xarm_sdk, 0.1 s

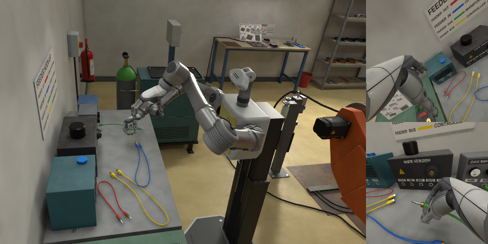R 613 -376 980, 10 65 -75, 99 -10 5, 2, tips 17 37 123, 19 62 124, 7 49 67, -11 47 60. L 579 142 1406, 0 0 -100, -100 0 0, 104, tips 9 10 133, 25 -112 135, 6 -113 135, -11 -113 131. Base. Camera 764 1283 2019, -25 -84 -48, -97 24 9
right.set_servo_cartesian([613.4, -376.3, 980.5, 176.5, -41.2, 86.3])
right.set_gripper_position(20)
right.move_thumb(17.4, 37.0, 122.5)
right.move_index(18.7, 62.5, 123.9)
right.move_middle(7.2, 48.8, 67.0)
right.move_ring(-11.1, 47.1, 59.8)
left.set_servo_cartesian([579.1, 142.0, 1405.6, 179.8, 0.1, -90.0])
left.set_gripper_position(850)
left.move_thumb(8.8, 10.0, 133.1)
left.move_index(24.9, -112.5, 134.8)
left.move_middle(6.5, -112.6, 135.3)
left.move_ring(-11.3, -113.1, 131.3)
base.move(0.0, 0.0, 0.0)

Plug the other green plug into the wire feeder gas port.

right.set_servo_cartesian([622.7, -380.0, 1012.0, 177.1, -40.3, 78.6])
right.set_gripper_position(0)
right.move_thumb(19.4, 58.0, 113.5)
right.move_index(22.9, 42.5, 111.9)
right.move_middle(7.2, 48.8, 68.0)
right.move_ring(-11.1, 46.9, 59.5)
left.set_servo_cartesian([578.7, 140.7, 1406.2, 179.9, 0.1, -90.0])
base.move(0.1, 0.0, 0.0)
